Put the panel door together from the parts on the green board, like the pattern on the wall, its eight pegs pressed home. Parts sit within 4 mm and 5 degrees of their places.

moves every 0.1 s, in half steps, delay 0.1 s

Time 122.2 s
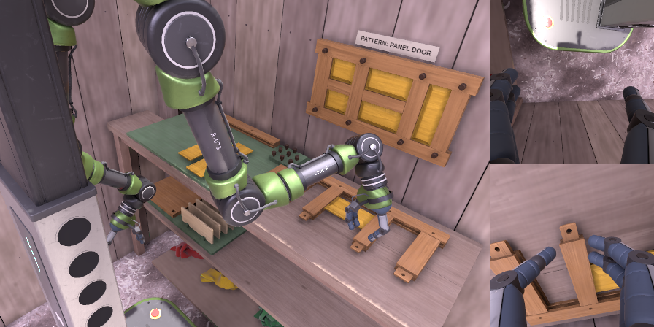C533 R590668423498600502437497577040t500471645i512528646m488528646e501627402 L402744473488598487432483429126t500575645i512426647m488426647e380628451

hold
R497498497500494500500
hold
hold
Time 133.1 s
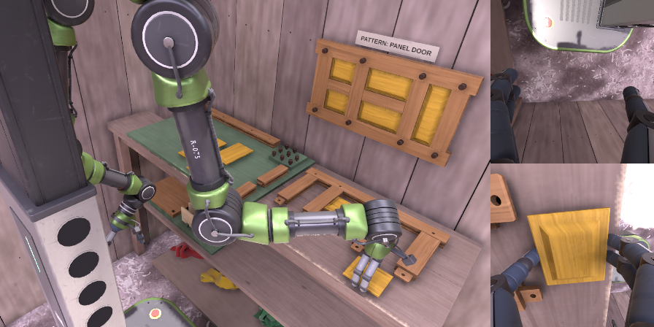C533 R590682398498600498431497427078t500452645i512548646m488547647e493629391 L402744473488598487432483429126t500575645i512426647m488426647e380628451

R499500504
R502500511500502500500
R506500518
R511500523
R517500525
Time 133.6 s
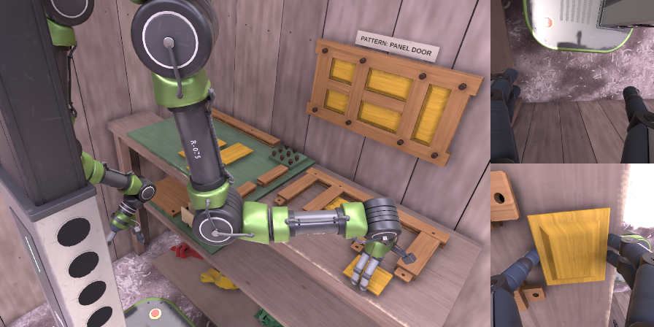C533 R590682399498600498431497428078t500453645i512548646m488548646e493629391 L402744473488598488432483429126t500575645i512426647m488426647e381628451

R521500526
R527500531
R536500540
R544500548
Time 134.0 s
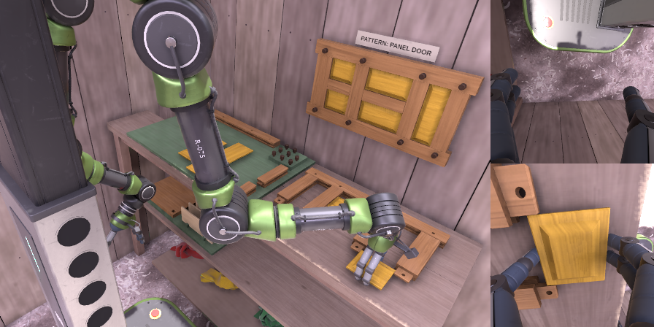C533 R593682403498600498431497428078t500453645i512548646m488548646e496629392 L402744473488598487432483429126t500575645i512426647m488426647e381628451

R551500554
R554500556
R554500558
R554500558
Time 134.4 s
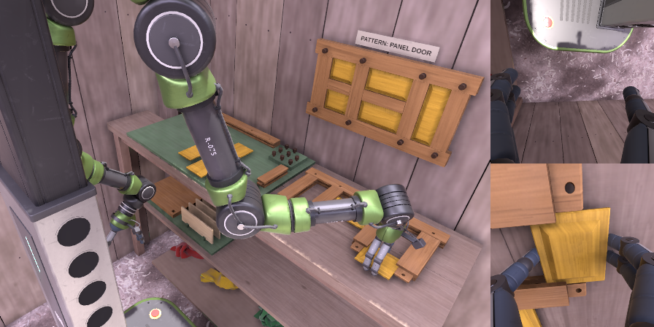C533 R601682411498600498431497428078t500453645i512548646m488548646e504627394 L402744473488598488432483429126t500575645i512426647m488426647e381628451

R554500558
R554500558
R554500558
R556500559
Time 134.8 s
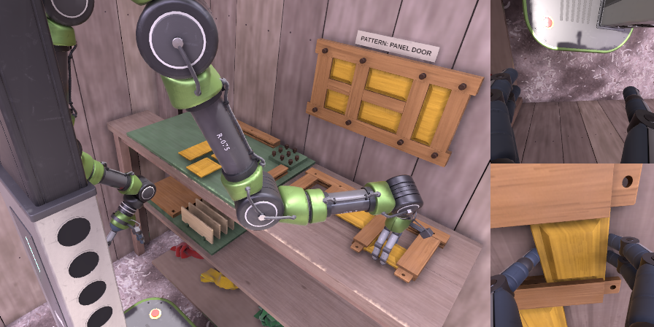C533 R611682422498600498431497428078t500453645i512548646m488548646e513623397 L402744473488598487432483429126t500575645i512426647m488426647e381628451

R554500556
R546500548
R534500539
R521500524
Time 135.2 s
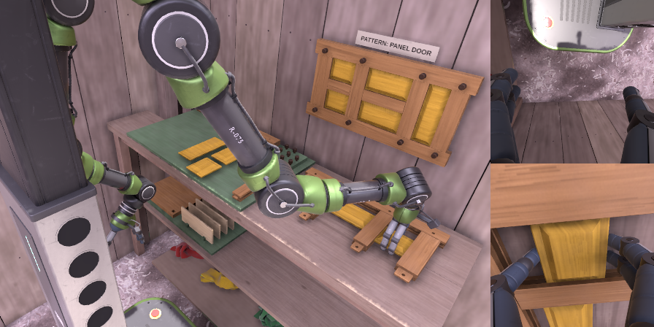C533 R619682429498600498431497428078t500453645i512548646m488548646e523618401 L402744473488598487432483429126t500575645i512426647m488426647e380628451

Rt500518499i500484499m500485499
Rt500506500i500495500m500495500
Rt500499500i500501500m500501500
Rt500498500i500502500m500502500
Rt500497500i500502500m500503500
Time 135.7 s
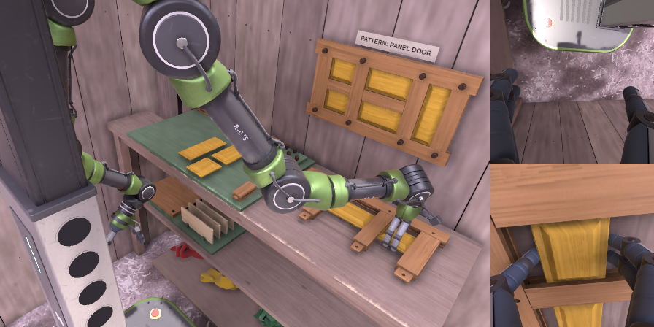C533 R622682433498600498431497428080t500452645i512549646m488549646e527615403 L402744473488598487432483429126t500575645i512426647m488426647e380628451

Rt500496500i500503500m500503500
Rt500493500i500504500m500504500
Rt500493500i500502500m500502500
Rt500494500
hold
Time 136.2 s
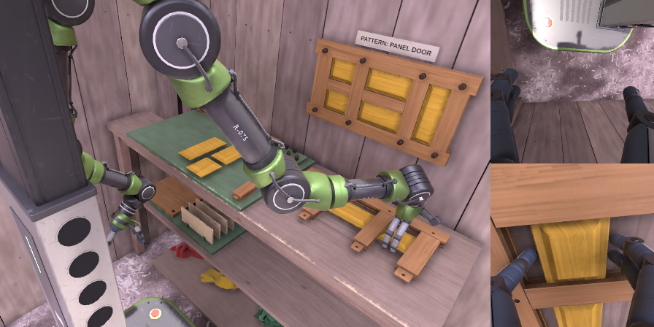C533 R622682432498600498431497428092t500445645i512554646m488554646e527616403 L402744473488598487432483429126t500575645i512426647m488426647e380628451

R498498500
R498492500
R498482500t500500501
R498464500t500502500
R498446500t500503500
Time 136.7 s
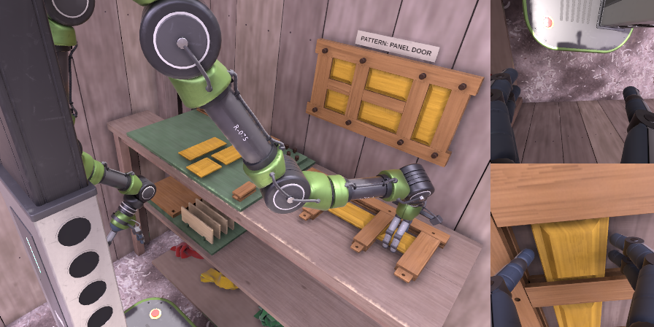C533 R622681432498600498431497428094t500443646i512554646m488554646e526616403 L402744473488598487432482429126t500575645i512426647m488426647e380628451

R498434500
R498428500
R498438500
R498450500
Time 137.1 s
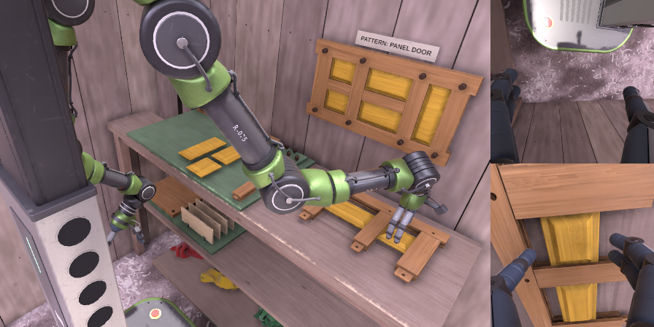C533 R622671432498600498431497428092t500445645i512554646m488554646e526616402 L402744473488598488432483429126t500575645i512426647m488426647e380628451

hold
hold
hold
R498496501
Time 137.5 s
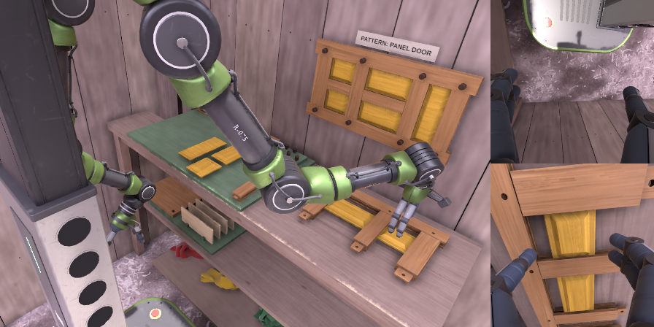C533 R622666432498600498431497428092t500445645i512554646m488554646e526616403 L402744473488598487432483429126t500575645i512426647m488426647e380628451

hold
hold
hold
hold
R496496501
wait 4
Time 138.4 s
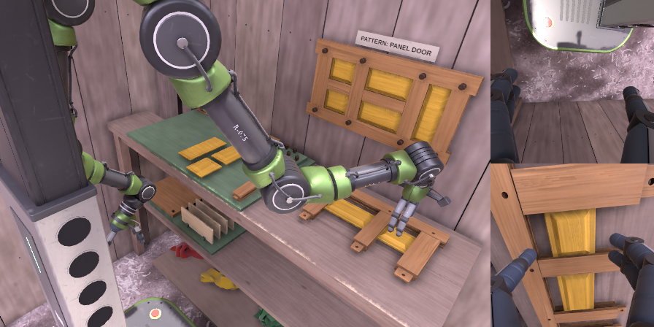C533 R621666433498600498431497428092t500445645i512554646m488554646e526616403 L402744473488598487432483429126t500575645i512426647m488426647e380628451

R482498506500494500500t500509500i500491500m500491500
R462498513500486500500t500513500i500487500m500487500
R430498526500472500500t500512500i500487500m500488500
R400498537500460500500t500512500i500488500m500488500
R375498548500450500500t500512500i500488500m500488500
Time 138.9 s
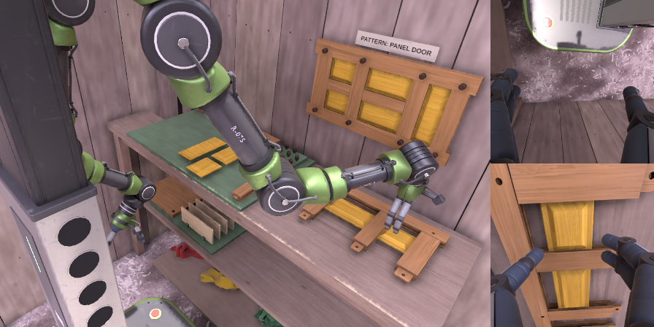C533 R617666435498600498436497424070t500456645i512542646m488543646e523618403 L402744473488598488432482429126t500575645i512426647m488426647e380628451

R359498554500444500500t500502500i500498500m500498500
R352498557502440500500t500509498i500493499m500493499
R350498558502438500500t500502500i500499500m500499500
R348498560502438500500t500509498i500493499m500493499
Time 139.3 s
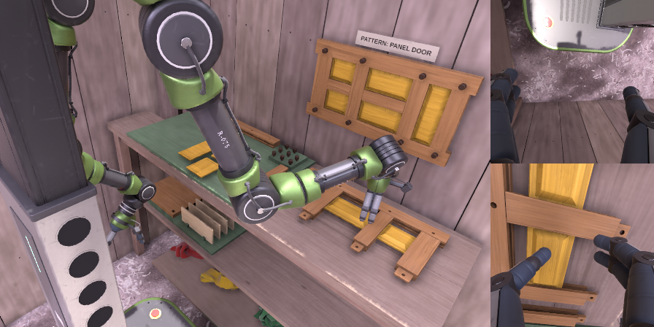C533 R596666443499600497460497408052t500465645i512534646m488534646e509624402 L402744473488598487432483429126t500575645i512426647m488426647e380628451

R348498560500438502500t500501501i500498501m500498501
R348498560500438502500t500505500i500496500m500496500
R348498560500438502500t500498501i500500501m500500501
R348500560501438502500
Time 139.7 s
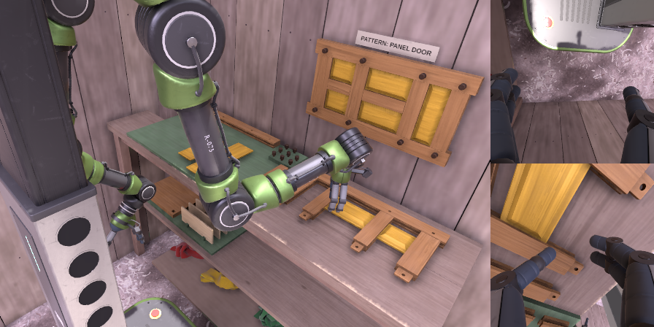C533 R573666453501600497493497400042t500471645i512529646m488530646e495628401 L402744473488598487432483429126t500575645i512426647m488426647e380628451

R348500558501438502500
R348500558501436502500
R350500558500436502500
R350500558500438502500
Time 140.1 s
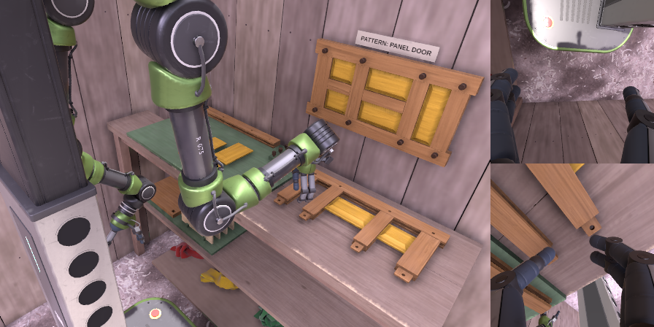C533 R552666461501600497523497403044t500470645i512530647m488530647e485630398 L402744473488598487432483429126t500575645i512426647m488426647e380628451

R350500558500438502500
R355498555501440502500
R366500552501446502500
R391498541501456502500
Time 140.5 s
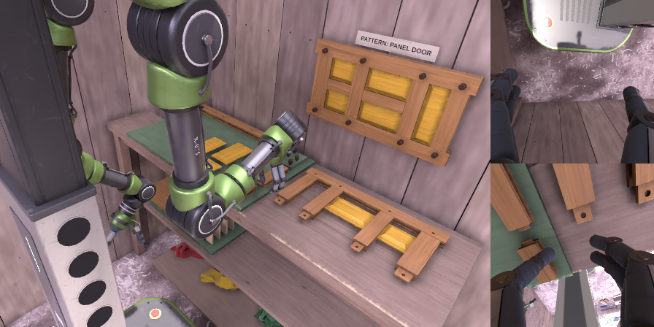C533 R525666472502600497559497419044t500469645i512530647m488530647e480631396 L402744473488598487432483429126t500575645i512426647m488426647e380628451

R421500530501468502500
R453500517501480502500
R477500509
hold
